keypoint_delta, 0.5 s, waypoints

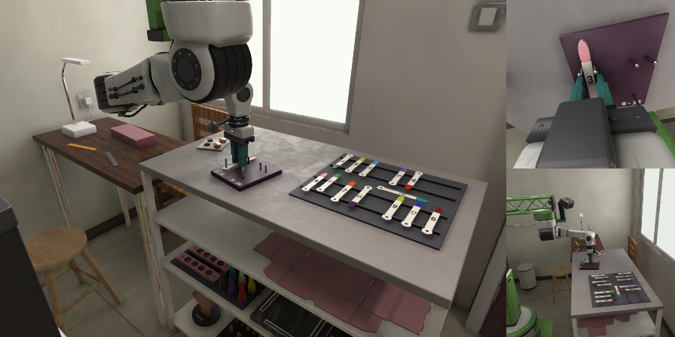R -49 438 961, -1 100 0, 66 0 -75, 24. Base. Camera 1321, -1 44 90, 100 1 0

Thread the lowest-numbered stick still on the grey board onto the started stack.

R508463496501501500501501501 B500500500
